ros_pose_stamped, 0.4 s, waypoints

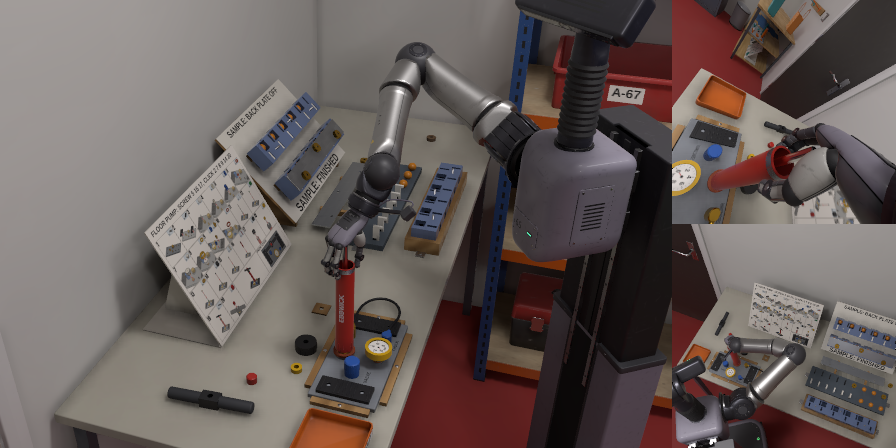R 427 -132 232, -1 -1 -100, 93 36 -2, 41, tips 13 13 104, 21 66 105, 5 67 105, -8 36 47. Base. Camera 814 1074 1126, -25 -81 -53, -96 29 0
pose: {position: {x: 0.4268, y: -0.1325, z: 0.2316}, orientation: {x: -0.565, y: -0.825, z: 0.007, w: 0.004}}
gripper: {position: 0.0407}
thumb: {thumb_x: 0.0134, thumb_y: 0.0132, thumb_z: 0.1044}
index: {index_x: 0.0207, index_y: 0.0665, index_z: 0.1053}
middle: {middle_x: 0.0054, middle_y: 0.0665, middle_z: 0.1054}
ring: {ring_x: -0.0084, ring_y: 0.0363, ring_z: 0.0472}
base: {forward: 0.0000, left: 0.0000, turn_left: 0.000}

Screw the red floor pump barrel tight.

pose: {position: {x: 0.4286, y: -0.1312, z: 0.2329}, orientation: {x: -0.295, y: -0.956, z: 0.001, w: -0.001}}
gripper: {position: 0.0430}
thumb: {thumb_x: 0.0126, thumb_y: 0.0111, thumb_z: 0.1044}
index: {index_x: 0.0197, index_y: 0.0671, index_z: 0.1053}
middle: {middle_x: 0.0054, middle_y: 0.0672, middle_z: 0.1053}
ring: {ring_x: -0.0084, ring_y: 0.0334, ring_z: 0.0543}
base: {forward: 0.0002, left: 0.0002, turn_left: 0.000}
